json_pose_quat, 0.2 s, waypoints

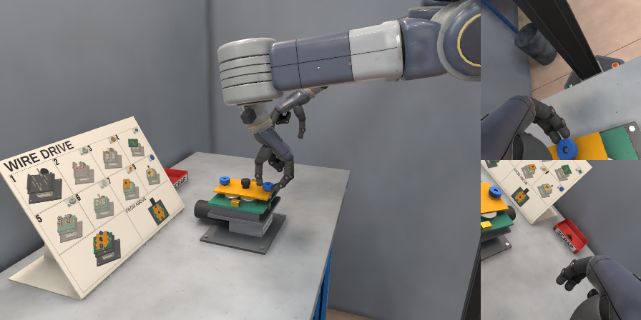R 443 -272 192, 0 0 -100, 94 34 0, 70, tips 15 5 124, 24 89 125, 7 89 125, -10 40 66, -21 39 60. L 418 -3 139, 22 6 -97, 94 25 23, 27, tips 16 -25 124, 23 -67 125, 6 -67 125, -10 -43 56, -22 -42 51. Base. Camera 190 797 486, 34 -88 -33, -93 -35 0
{"right": {"position": [0.443, -0.272, 0.192], "rotation": [0.001, 0.574, 0.819, 0.000], "gripper": 0.070, "thumb": [0.015, 0.005, 0.124], "index": [0.024, 0.089, 0.125], "middle": [0.007, 0.089, 0.125], "ring": [-0.010, 0.040, 0.066], "little": [-0.021, 0.039, 0.060]}, "left": {"position": [0.418, -0.003, 0.139], "rotation": [0.068, 0.607, 0.786, 0.093], "gripper": 0.027, "thumb": [0.016, -0.025, 0.124], "index": [0.023, -0.067, 0.125], "middle": [0.006, -0.067, 0.125], "ring": [-0.010, -0.043, 0.056], "little": [-0.022, -0.042, 0.051]}, "base": [0.000, 0.000, 0.000]}

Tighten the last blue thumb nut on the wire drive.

{"right": {"position": [0.443, -0.271, 0.193], "rotation": [0.001, 0.573, 0.819, 0.000]}, "left": {"position": [0.419, -0.003, 0.139], "rotation": [0.044, 0.391, 0.913, 0.108], "thumb": [0.016, -0.026, 0.124], "middle": [0.006, -0.068, 0.125], "ring": [-0.010, -0.043, 0.055], "little": [-0.021, -0.041, 0.051]}}
